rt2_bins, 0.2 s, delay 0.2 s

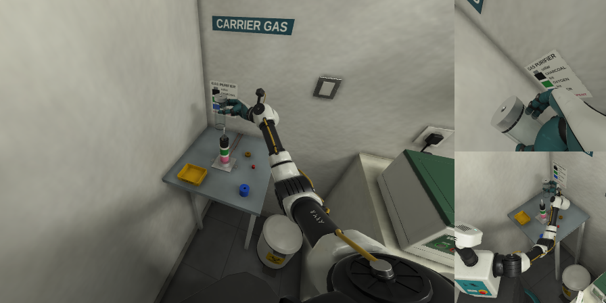R 725 -313 256, 47 87 -17, 88 -48 0, 48, tips 14 14 124, 23 77 126, 6 77 125, -10 43 56, -22 42 51. Base. Head -25 40. Camera 84 -41 618, 67 -32 -67, -42 -91 1

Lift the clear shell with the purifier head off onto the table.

0 138 125 93 128 128 107 167 128 128 128 128 128 128 128 128 128 128 128 128 128 128 128 128 128 128 128 128
